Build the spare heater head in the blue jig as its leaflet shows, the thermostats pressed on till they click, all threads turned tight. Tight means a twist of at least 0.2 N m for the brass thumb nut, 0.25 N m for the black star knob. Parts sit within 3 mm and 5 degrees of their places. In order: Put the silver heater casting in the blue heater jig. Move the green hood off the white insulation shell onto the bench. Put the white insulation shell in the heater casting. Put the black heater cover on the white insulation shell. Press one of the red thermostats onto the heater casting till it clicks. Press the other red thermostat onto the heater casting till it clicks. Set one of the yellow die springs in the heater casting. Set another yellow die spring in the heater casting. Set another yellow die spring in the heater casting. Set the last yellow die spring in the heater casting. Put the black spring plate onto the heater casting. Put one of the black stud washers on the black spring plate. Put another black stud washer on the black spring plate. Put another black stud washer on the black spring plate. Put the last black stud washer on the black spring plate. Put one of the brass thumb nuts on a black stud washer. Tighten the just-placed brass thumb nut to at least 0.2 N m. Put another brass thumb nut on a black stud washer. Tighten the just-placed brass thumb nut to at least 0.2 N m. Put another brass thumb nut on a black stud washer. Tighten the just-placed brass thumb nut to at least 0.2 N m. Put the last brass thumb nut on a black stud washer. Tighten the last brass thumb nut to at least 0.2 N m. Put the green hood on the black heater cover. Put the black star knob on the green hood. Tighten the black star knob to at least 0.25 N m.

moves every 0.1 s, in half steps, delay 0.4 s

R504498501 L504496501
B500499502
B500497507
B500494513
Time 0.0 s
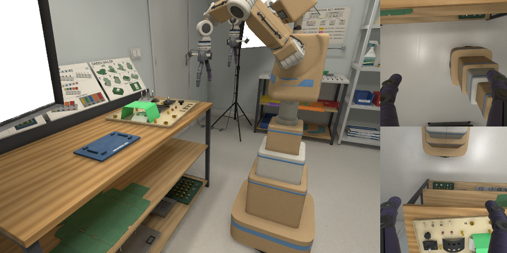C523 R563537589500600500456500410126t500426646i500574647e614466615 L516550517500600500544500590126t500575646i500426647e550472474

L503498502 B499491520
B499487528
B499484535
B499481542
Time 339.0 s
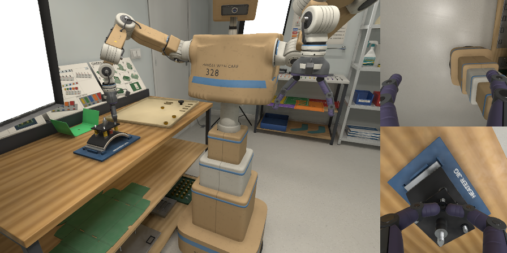C523 R409591490500600501542500409007t500487630i500511630e422487534 L583551404500600500410500544126t500575646i500426647e626471437

R500496500
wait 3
R503498502
R504498505
R504502505497500500500
R502506504
R502506501
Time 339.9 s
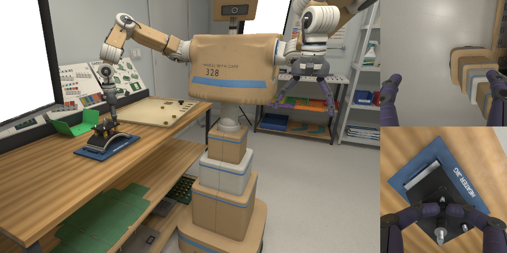C523 R409591490500600501542500409007t500487630i500511630e422487534 L583551404500600500410500544126t500575646i500426647e626471437

R502504501
R502504501
R502504501
R502504501
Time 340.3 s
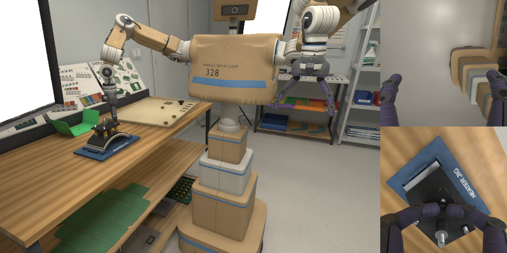C523 R409592490500600499542499409007t500487630i500511630e421488534 L583551404500600500410500544126t500575646i500426647e626471437

R502506501
R503508502
R502506501
R502504501
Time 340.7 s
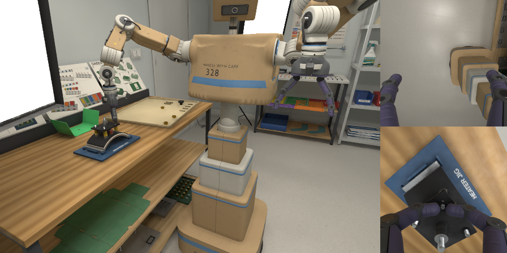C523 R409594490500600499542499409007t500487630i500511630e421489534 L583551404500600500410500544126t500575646i500426647e626471437

hold
R502498501i500499500
Rt500501499i500498499
hold
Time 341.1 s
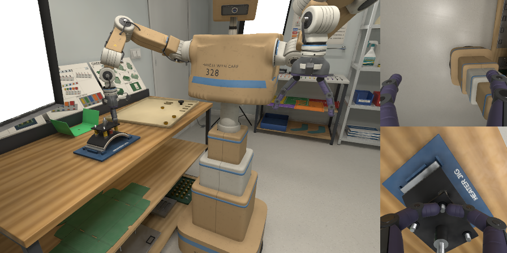C523 R409596490500600499542499409007t500487630i500511630e421490533 L583551404500600500410500544126t500575646i500426647e626471437

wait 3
Rt500501500i500498500
Ri500499500
Rt500499500i500501500
Rt500497500i500503500
Rt500495500i500505500
Rt500493501i500509500
Rt500493501i500509500
Rt500494501i500508501
Rt500495501i500502501
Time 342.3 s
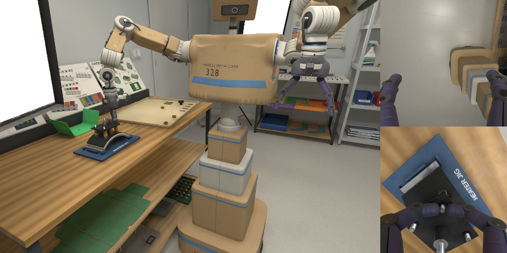C523 R409596490500600499542499409009t500485629i500512630e421490533 L583551404500600500410500544126t500575646i500426647e626471437

R502488504
R502474504t500498501
R502454501t500502500i500499500
R503436500t500504500
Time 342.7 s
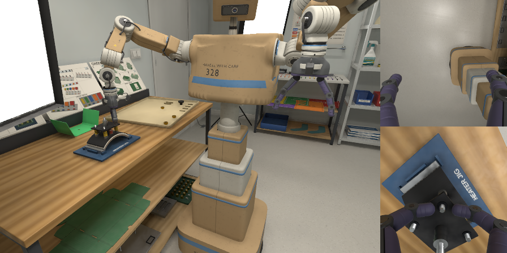C523 R409596490500600499542499409025t500479629i500521630e421490533 L583551404500600500410500544126t500575646i500426647e626471437

R503436502
R502448501
R502468501
hold
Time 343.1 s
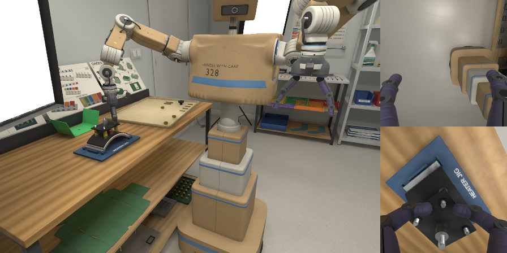C523 R409587490500600499542499409025t500478630i500520631e422485536 L583551404500600500410500544126t500575646i500426647e626471437

hold
R502498501
hold
hold
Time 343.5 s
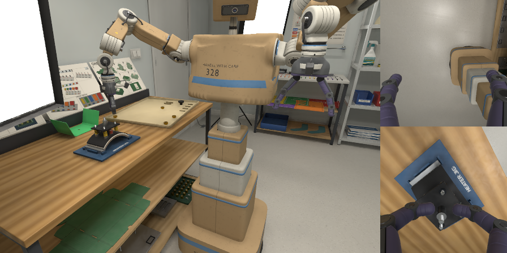C523 R409580490500600499542499409023t500480630i500520631e424482538 L583551404500600500410500544126t500575646i500426647e626471437

Rt500493507i500507507
Rt500475516i500525516
Rt500457516i500538516
Rt500456508i500542509
Rt500470501i500529502
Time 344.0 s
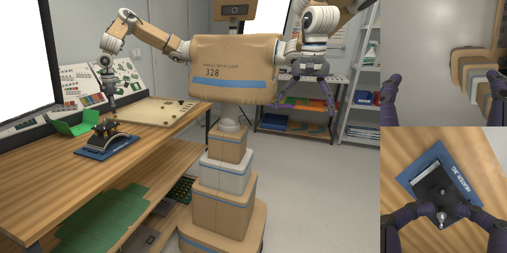C523 R409580490500600499542499409025t500479632i500521632e424482538 L583551404500600500410500544126t500575646i500426647e626471437

Rt500485498i500519498
hold
hold
R499482512500496500500
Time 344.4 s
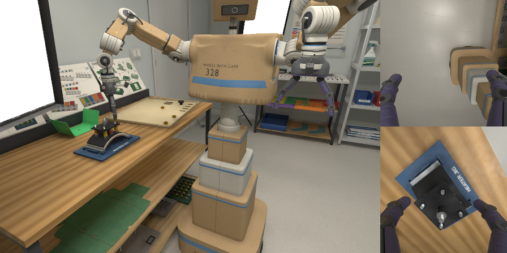C523 R409580490500600499542499409118t500431647i500565648e424482538 L583551404500600500410500544126t500575646i500426647e626471437

R494466525500488500500t500505500i500494500
R482462554500472500500t500513500i500488500
R472468581502456501500i500488500
R466480599502446501500t500510500i500489500
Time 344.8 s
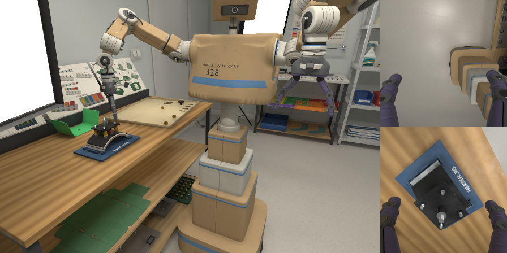C523 R409579491500600499544499410126t500425646i500574647e424481538 L583551404500600500410500544126t500575646i500426647e626471437

R462488609502442501500t500507500i500489500
R463494607502442501500t500505500i500489500
R462496609502440501500t500505500i500489500
R462498611502440501500t500506500i500489500
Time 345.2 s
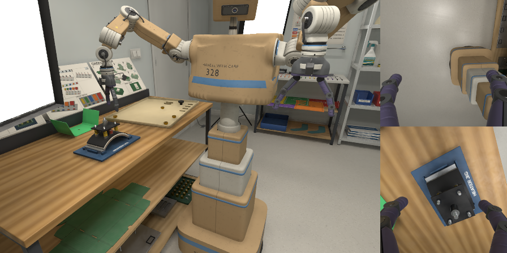C523 R404573505500600499567500426105t500438646i500560647e424478552 L583551404500600500410500544126t500575646i500426647e626471437

R463498610503442502500t500507500i500489500
R462496609503442502500t500508500i500488500
R460494610503440502500t500508500i500488500
R462494609503440502500t500508500i500488500
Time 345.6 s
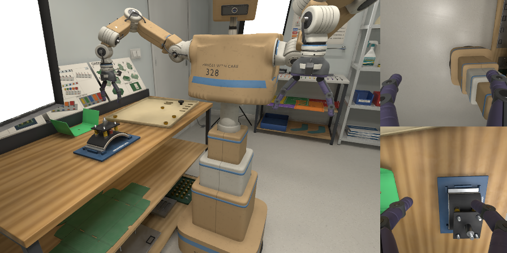C523 R395573530501600498593499464082t500447646i500546647e426479569 L583550404500600500410500544126t500575646i500426647e626471437

R463496610503440502500t500508500i500489500
R463498610502440501500t500508500i500495500
R463502610502440501500t500511500i500496500
R466518602500444503500t500512500
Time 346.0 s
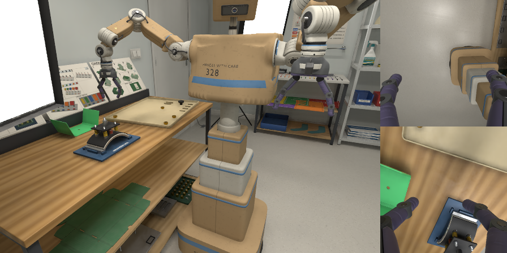C523 R387573550500600499600500501061t500456646i500534647e430477578 L583550404500600500410500544126t500575646i500426647e626471437

R468536596500446503500t500502499i500495499
R474562578502456501500t500504499i500490498
R483582557502468501500t500503499i500497499
R491596533500482503500t500508499i500494499
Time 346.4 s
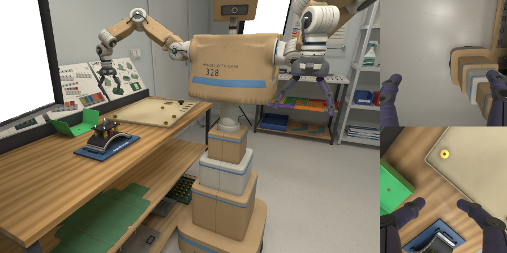C523 R379576574500600499589500546041t500469647i500527647e431478581 L583551404500600500410500544126t500575646i500426647e626471437

R496600515500492503500t500503500i500505501
R502580504i500505501
R503554500
R503528500
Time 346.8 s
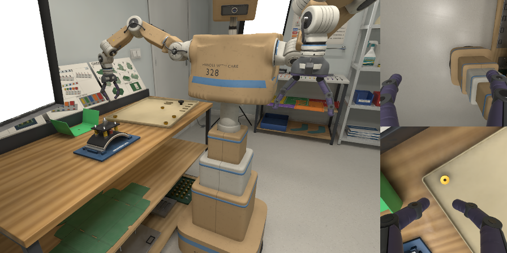C523 R375591584501600499578500563032t500473645i500521646e425490583 L582550404500600500410500544126t500575646i500426647e626471437

hold
hold
hold
R503514500502498501500
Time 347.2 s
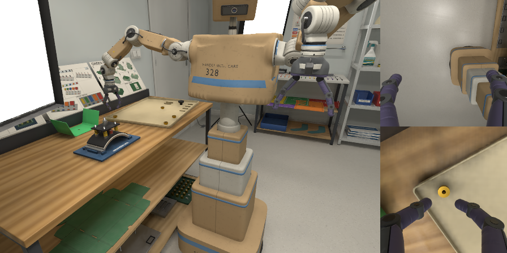C523 R375604585500600499577500563035t500474646i500526647e422499583 L583551404500600500410500544126t500575646i500426647e626471437

R506532499
R506542499
R504542501
R503534502
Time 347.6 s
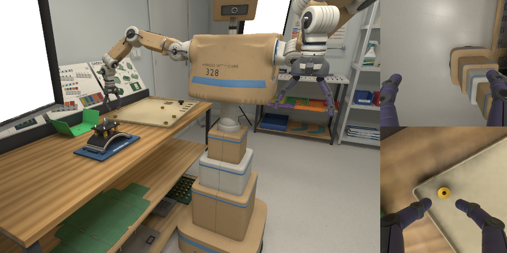C523 R374606585500600500577500564035t500474646i500526647e421500583 L583550404500600500410500544126t500575646i500426647e626471437

R504524501
R503512500
R502502501
hold
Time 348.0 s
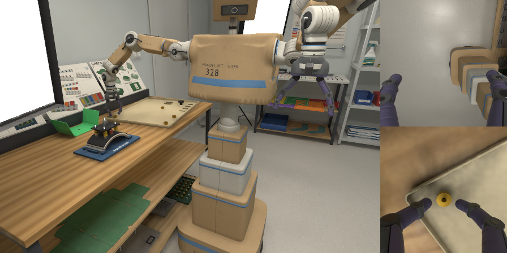C523 R375615585500600500577500564035t500474646i500526647e420506583 L582550404500600500410500544126t500575646i500426647e626471437

hold
hold
hold
R504498501i500501500
hold
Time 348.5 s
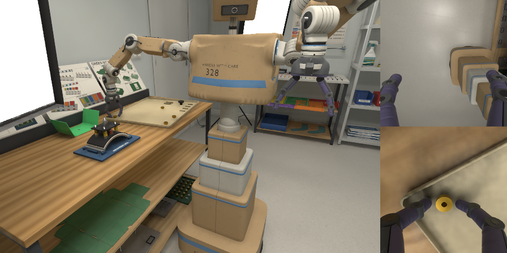C523 R375617585500600500577500564035t500474646i500526646e419508583 L583551404500600500410500544126t500575646i500426647e626471437

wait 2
Rt500504500i500496500
hold
Rt500504500
Rt500504500i500496500
Rt500504500i500496500
Rt500504500
Rt500504500i500496500
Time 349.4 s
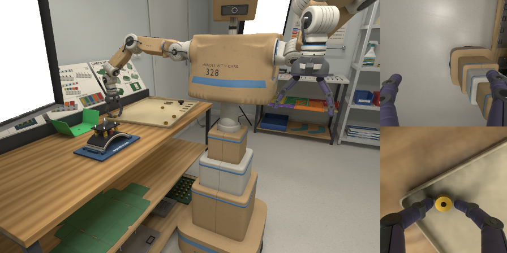C523 R375617585500600500577500564028t500477646i500523646e419508583 L583551404500600500410500544126t500575646i500426647e626471437

Rt500502499i500497499
Rt500506497i500489496
Rt500511495i500482493
R503486502t500512496i500482493
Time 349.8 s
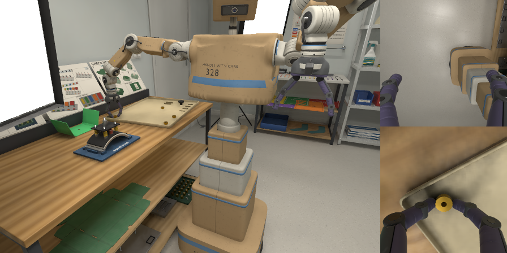C523 R375617585500600500577500564023t500481646i500520646e419508583 L583551404500600500410500544126t500575646i500426647e626471437

R503468502
R503440500
R503414500500500500500
R503394500
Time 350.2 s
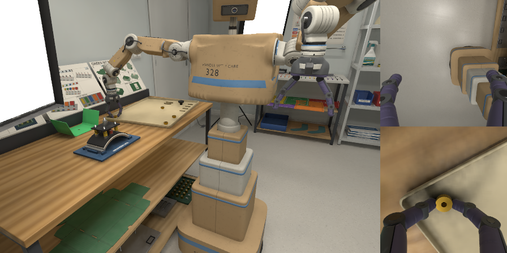C523 R375616585500600500577500564020t500482645i500519645e420508583 L582551404500600500410500544126t500575646i500426647e626471437

R504388498
R507390488498504499500
R509392472498508499500
R514406451501514498500
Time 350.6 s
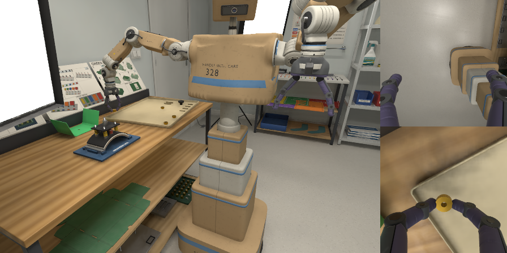C523 R375598585499600501577500564020t500482645i500519646e423495583 L583551404500600500410500544126t500575646i500426647e626471437

R519428427501520498500
R524450408498524499500
R526472398498526499500
R527486393498530499500
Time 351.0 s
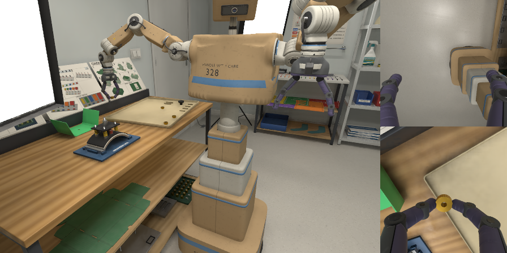C523 R376580579499600501580500560020t500482645i500519646e429481581 L583550404500600500410500544126t500575646i500426647e626471437

R528494392498530499500
R528496392498530499500
R529496394498528499500
R529498394498528499500
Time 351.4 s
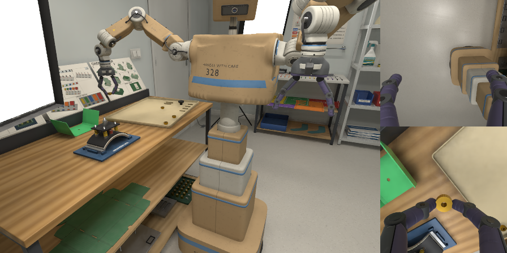C523 R381573556499600501591500541020t500482645i500519646e430476576 L583551404500600500410500544126t500575646i500426647e626471437

R526498395498528499500
R527496393498530499500
R528496392497530500500
R527496393497528500500
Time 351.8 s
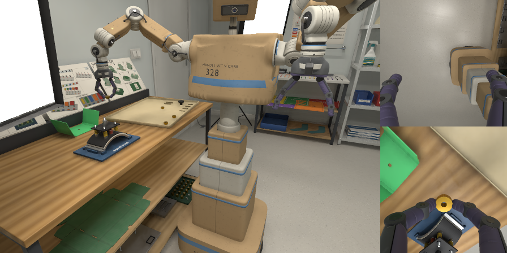C523 R387573533500600501598500521020t500482645i500519646e427477567 L583551404500600500410500544126t500575646i500426647e626471437

R525496399498526499500
R525496414498524499500
R519496437497518500500
R511496461497512500500
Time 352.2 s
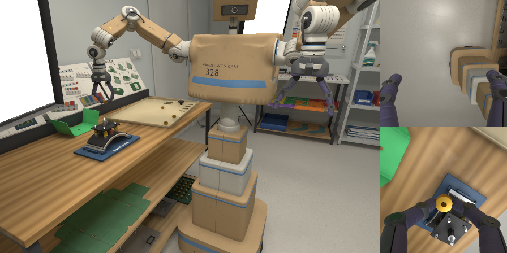C523 R392573511500600501600500501020t500482645i500519645e424478552 L583551404500600500410500544126t500575646i500426647e626471437

R506496485
hold
hold
hold
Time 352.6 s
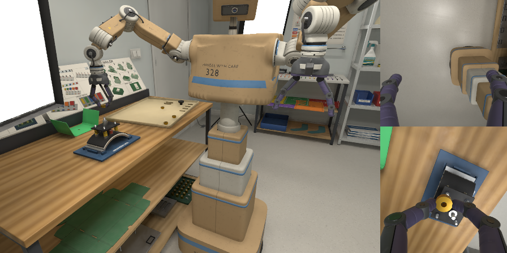C523 R395573498500600501599500489020t500482645i500519645e425479542 L583551404500600500410500544126t500575646i500426647e626471437

hold
hold
R500496503
hold
hold
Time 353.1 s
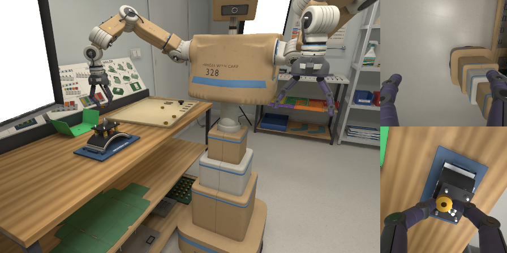C523 R395573498500600500599500489020t500482645i500519645e425479541 L583551404500600500410500544126t500575646i500426647e626471437

hold
B503500500
B511501501
B521502503
B529502504
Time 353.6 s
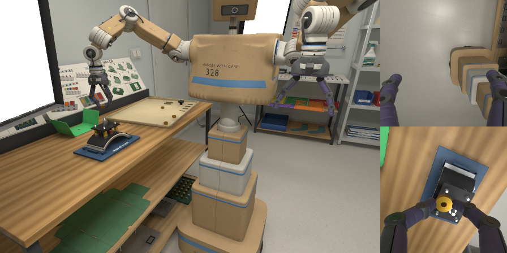C523 R395573498500600500599500489020t500482645i500519646e425479541 L583551404500600500410500544126t500575646i500426647e626471437

B531502504
B528502503
B521501502
hold
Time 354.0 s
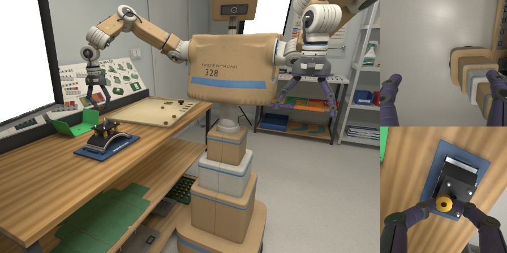C523 R391573488501600500599499490020t500482645i500519645e422479533 L580551395500600501410500543126t500575646i500426647e623471430

hold
hold
hold
hold
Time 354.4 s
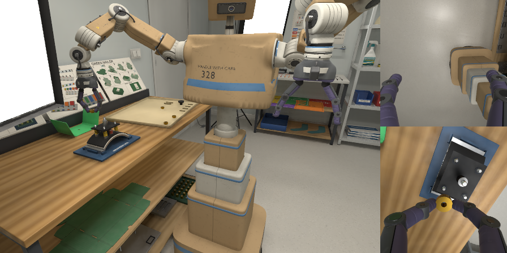C523 R389573481500600500600500490020t500482645i500519646e419478525 L578551389500600500410500543126t500575646i500426647e622471423

hold
hold
hold
R503510502
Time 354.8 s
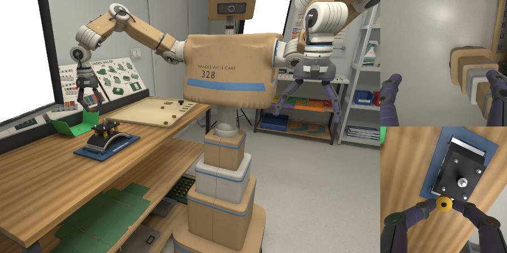C523 R389573481500600500600500490020t500482645i500519645e419479525 L578551389500600500410500543126t500575646i500426647e621471423

R503528500
R503544500
R503550500499500502500
R504542501
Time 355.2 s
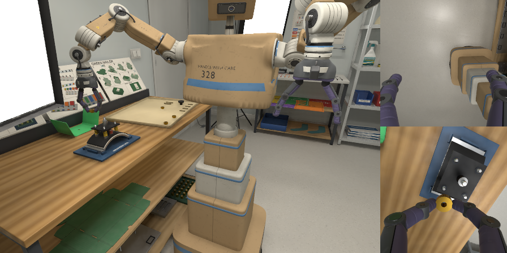C523 R389574481500600500600500490020t500482645i500519645e418479525 L578550390500600500410500543126t500575646i500426647e621471423

R503530502
R503512502
hold
hold
